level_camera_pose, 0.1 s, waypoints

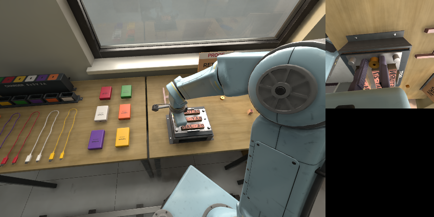R 59 543 322, 0 100 1, -23 -1 97, 27. Base. Camera 627, 0 82 57, 100 0 0
R515636331500600501477499597027 B500500500

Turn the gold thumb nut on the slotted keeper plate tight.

R514636330499600501436499577027
